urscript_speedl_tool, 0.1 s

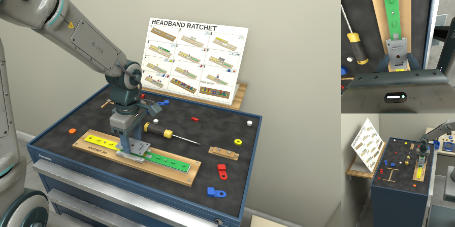R -113 483 546, 0 100 0, -40 0 -91, 51. Base. Camera 538, 0 57 82, 100 0 0

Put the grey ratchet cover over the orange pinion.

speedl(in_tool([0.000, -0.001, 0.013, 0.00, 0.00, 0.00]), a=5)
rq_move(160)
set_base([0.000, 0.000, 0.00])
